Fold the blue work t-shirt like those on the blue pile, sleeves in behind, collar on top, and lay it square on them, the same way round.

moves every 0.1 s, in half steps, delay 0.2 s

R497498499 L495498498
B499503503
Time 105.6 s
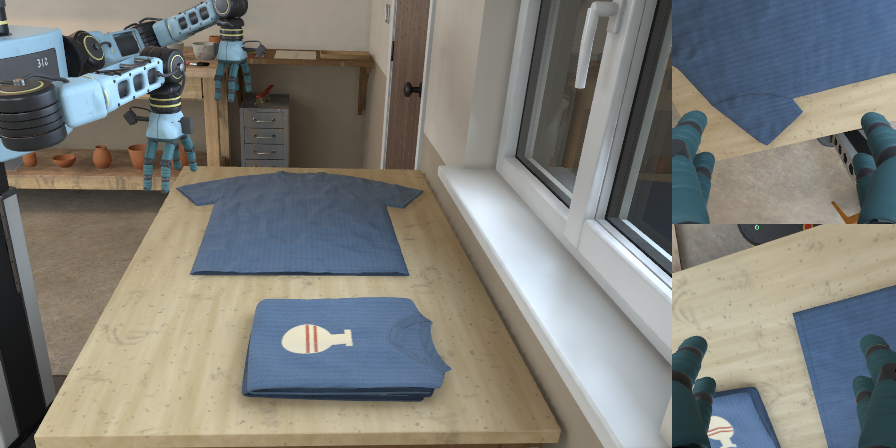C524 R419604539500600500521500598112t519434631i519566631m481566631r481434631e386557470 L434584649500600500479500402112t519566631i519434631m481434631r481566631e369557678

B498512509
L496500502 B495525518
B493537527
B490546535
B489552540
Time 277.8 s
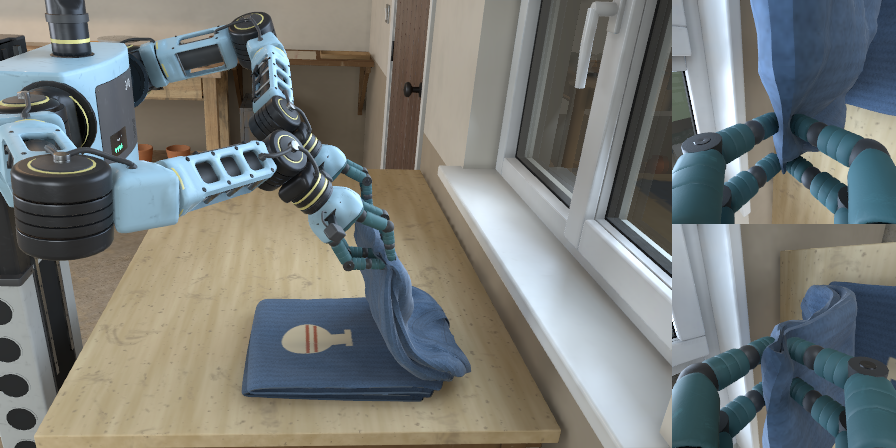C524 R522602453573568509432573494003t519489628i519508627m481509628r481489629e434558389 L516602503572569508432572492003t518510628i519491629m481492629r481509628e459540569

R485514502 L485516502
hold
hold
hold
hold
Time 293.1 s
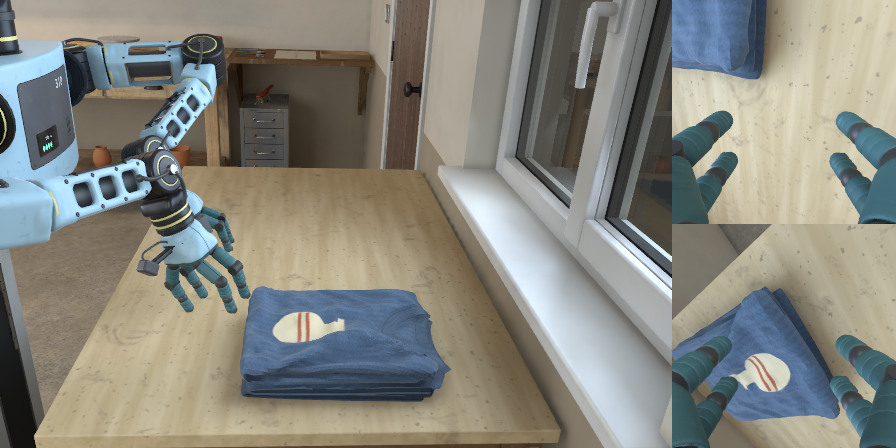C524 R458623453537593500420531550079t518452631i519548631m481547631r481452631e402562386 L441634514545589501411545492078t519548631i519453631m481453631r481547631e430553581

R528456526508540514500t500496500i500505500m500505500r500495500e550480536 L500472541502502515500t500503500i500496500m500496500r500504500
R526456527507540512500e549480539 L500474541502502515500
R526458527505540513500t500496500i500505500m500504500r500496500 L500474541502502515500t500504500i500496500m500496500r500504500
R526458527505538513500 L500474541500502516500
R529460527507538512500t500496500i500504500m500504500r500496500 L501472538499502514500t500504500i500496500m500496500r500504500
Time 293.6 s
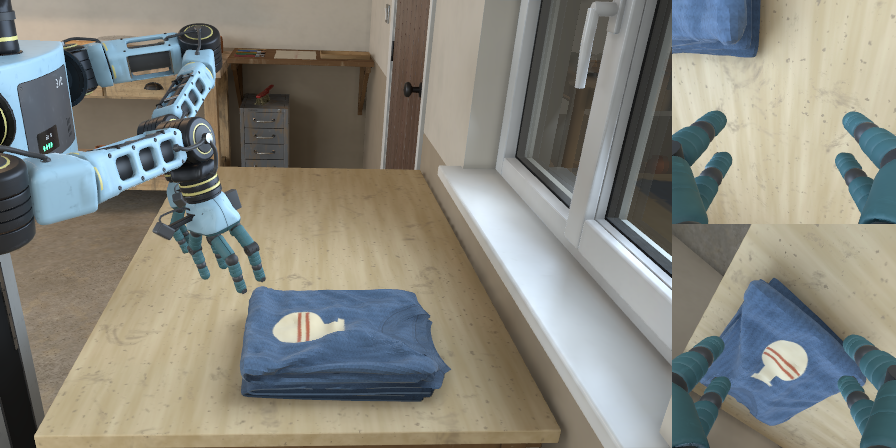C524 R464614458526596497435520573090t518447632i519553631m481554631r481446631e412559393 L441629522535594501407535493088t519552631i519448631m481448631r481552631e425549593

R529462527507536512500 L501474538499500514500
R528464526507536512500t500496500i500504500m500504500r500496500 L500474537501500513500t500503500i500496500m500496500r500504500e474484535
R526466527507534512500 L501476536501500513500
R525468525506534511500t500497500i500503500m500504500r500497500 L501476534501502513500t500502500i500497500m500497500r500503500
R525470525506532511500i500502500 L502478533500502512500
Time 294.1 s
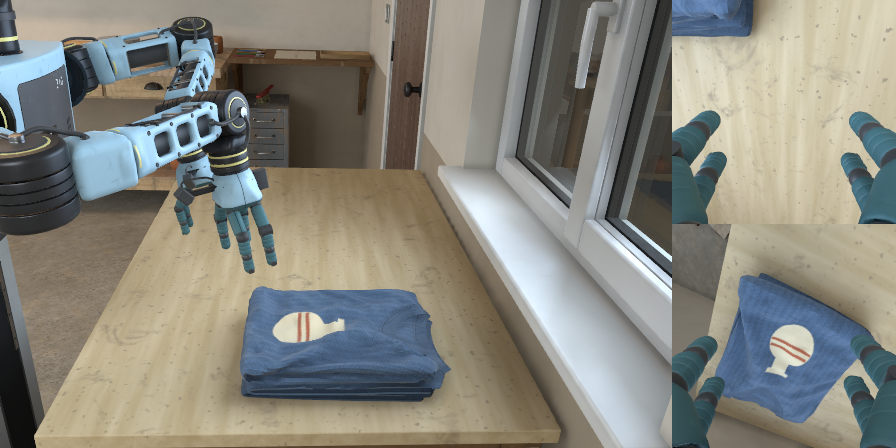C524 R470606463516599495456511589101t518441631i519559631m481559631r481441631e420557401 L442623531525597500403525494098t519558631i519443631m481443631r481557631e419546602

R525470525505532509500t500497500i500503500m500503500r500497500 L501478531500502512500t500502500i500497500m500497500r500502500
R522472524505530509500 L502480529501502511500i500498500m500498500r500502500
R522476522505528509500t500497500i500503500m500502500r500497500 L501482527501502511500t500502500i500498500m500498500r500502500
R520478519504524507500 L500482525500500509500
R519480517504522507500t500498500i500502500m500502500r500498500 L501484522500500509500t500502500i500498500m500498500r500502500
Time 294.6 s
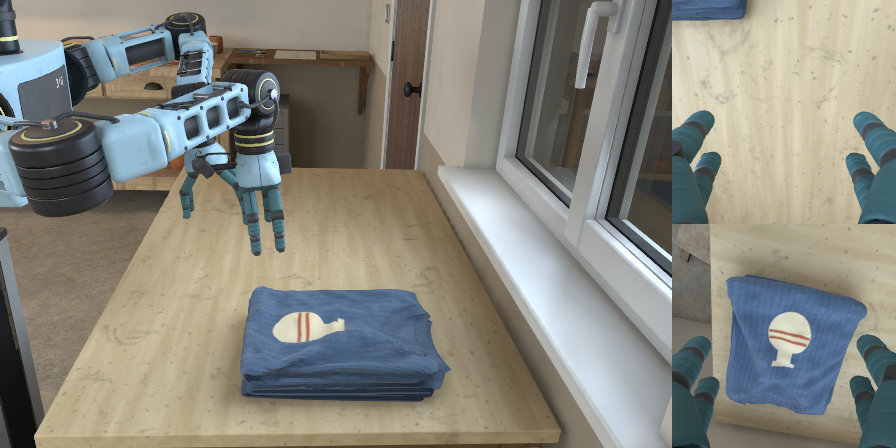C524 R475600469507600497478504597111t518436631i519563631m481563631r481437631e426555409 L442619537516599500401516496105t519561631i519439631m481439631r481561631e414544608

R516482516504520507500 L500484521500500509500i500499500
R513484516503518505500 L501486518
R509490511502512504500 L500490512500500504500
R503494505
hold
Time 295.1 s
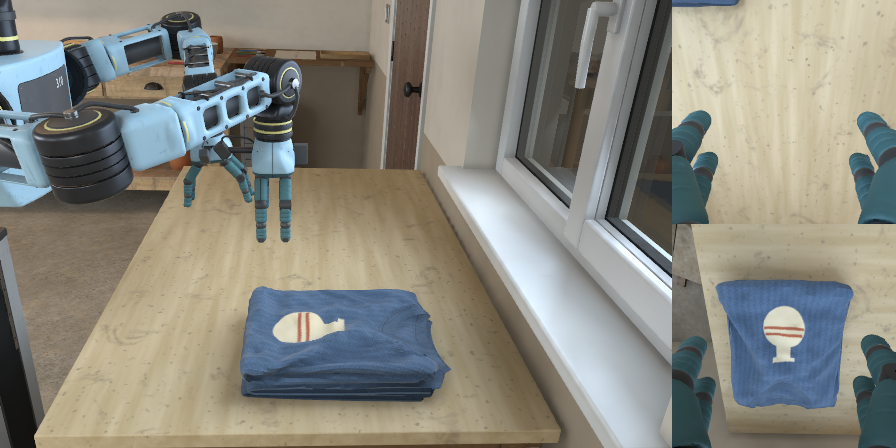C524 R479596472501600499494501600112t518434631i519566631m481566631r481434631e430553415 L443616542510600500401510496110t519563631i519437631m481437631r481563631e411544612

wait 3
R499500498
R500500496 L499502498
hold
L499500498
hold
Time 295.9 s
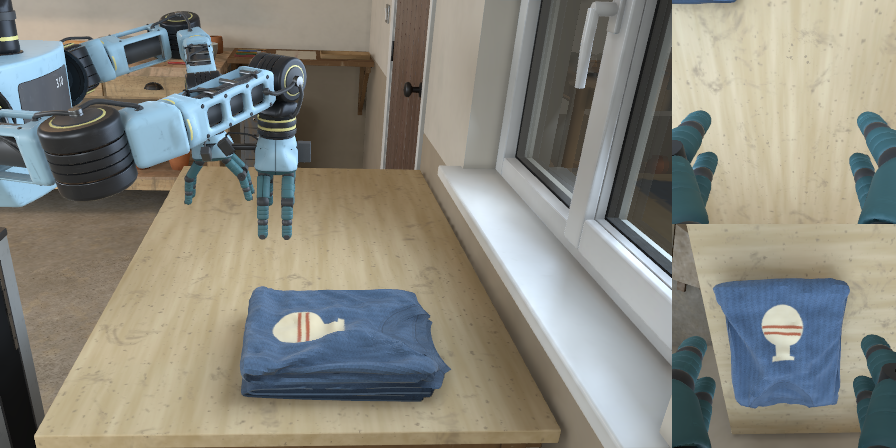C524 R480595473500600500496500600112t518434631i519566631m481566631r481434631e430553416 L443615543509600500400509496110t519563631i519437631m481437631r481563631e411544612

hold
R483500498
R467502498
R450504496
R438506495502502499500e480500463
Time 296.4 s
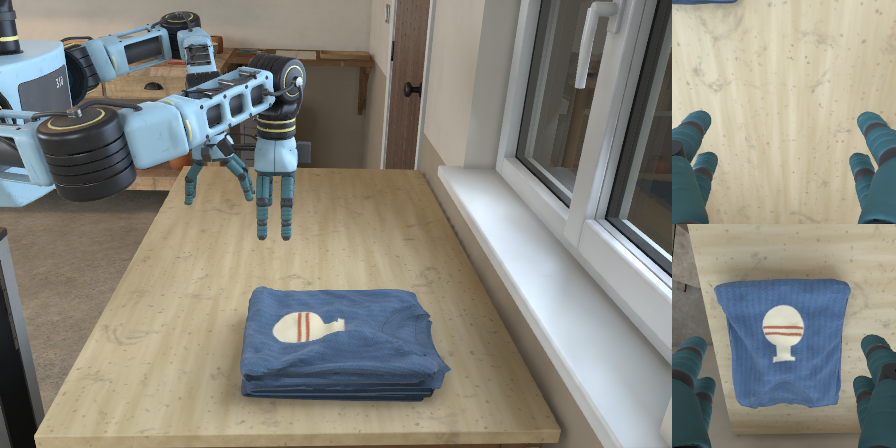C524 R480595473500600500496500600112t518434631i519566631m481566631r481434631e430553416 L443615542509600500400509496110t519563631i519437631m481437631r481563631e411544612

R428508494
R421508493
R414510493
R411510492
R411510492
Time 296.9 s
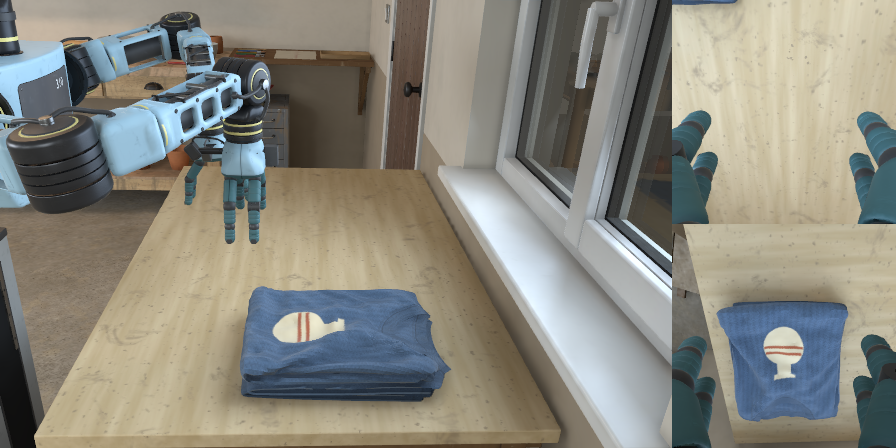C524 R468597472501600500497500600112t518434631i519566631m481566631r481434631e425554409 L443615542509600500400509496110t519563631i519437631m481437631r481563631e411544612

R414510493
R419508494
R425508496
R435506495
R445506496
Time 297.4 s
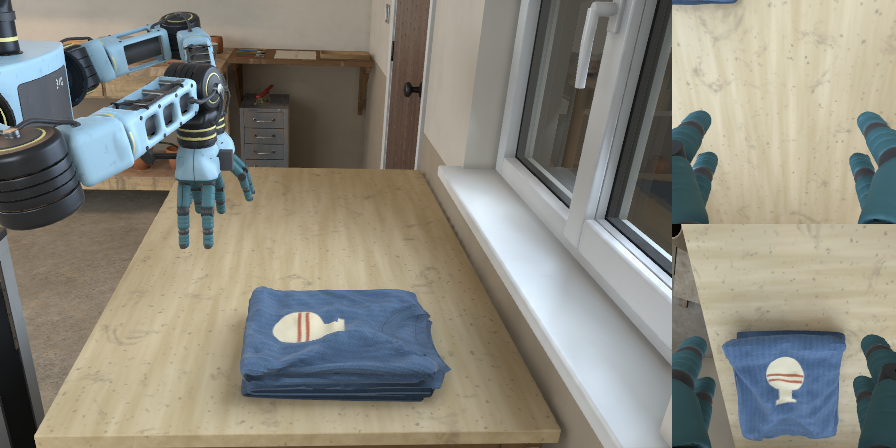C524 R449599471501600500497500600112t518434631i519566631m481566631r481434631e420555401 L443615542509600500400509496110t519563631i519437631m481437631r481563631e411544612

R464504497
hold
hold
hold
hold
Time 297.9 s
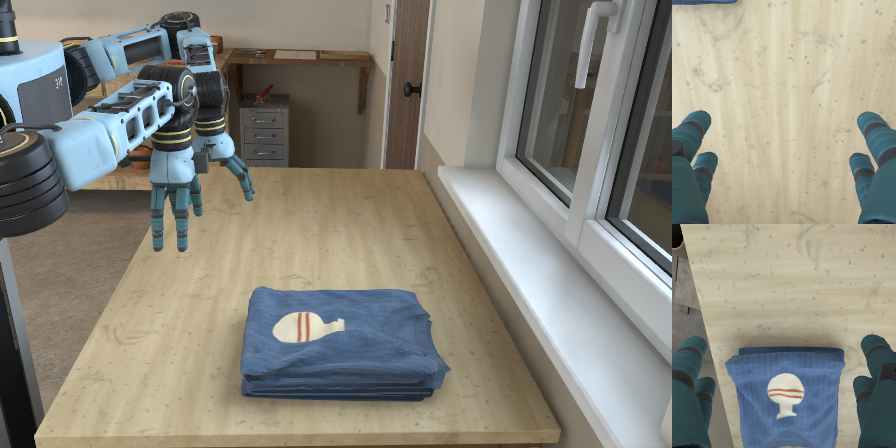C524 R441600470501600500497500600112t518434631i519566631m481566631r481434631e417556398 L443615542509600500400509496110t519563631i519437631m481437631r481563631e411544612

hold
hold
hold
hold
hold
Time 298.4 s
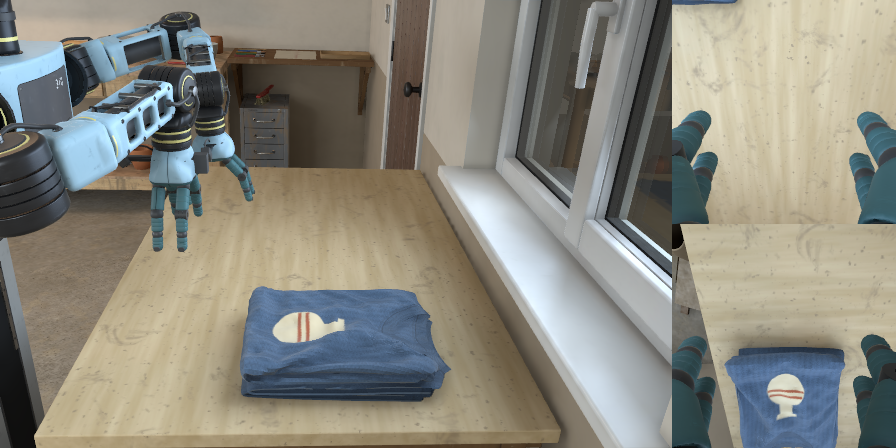C524 R441600470500600500497500600112t518434631i519566631m481566631r481434631e417556398 L443615542509600500400509496110t519563631i519437631m481437631r481563631e411544612

hold
hold
hold
hold
hold
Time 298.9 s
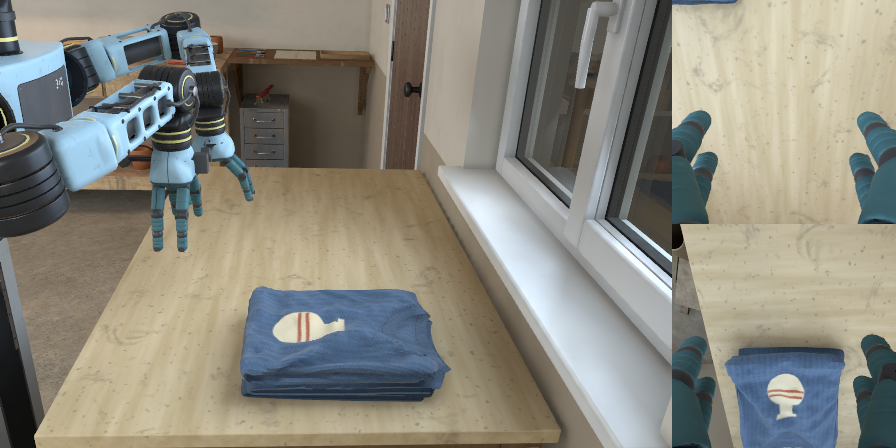C524 R441600470500600500497500600112t518434631i519566631m481566631r481434631e417556398 L443615542509600500400509496110t519563631i519437631m481437631r481563631e411544612

done
